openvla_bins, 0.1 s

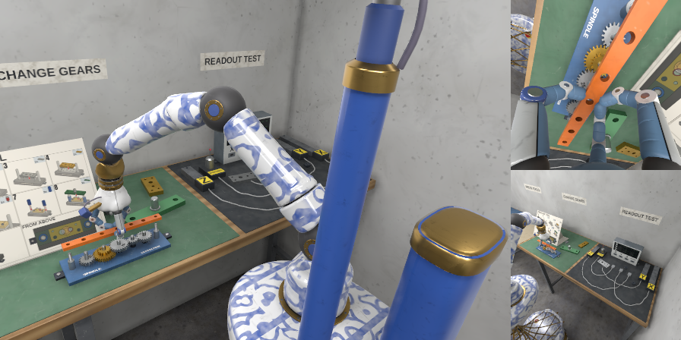R -388 169 987, -12 87 47, -58 -44 68, 14, tips 0 -23 132, 8 9 130, -4 9 130. Base. Camera 704, 7 -89 -45

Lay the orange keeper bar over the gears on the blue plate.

128 133 129 128 128 128 0 128 128 128 128 128 128 128 128 128 128 128 128
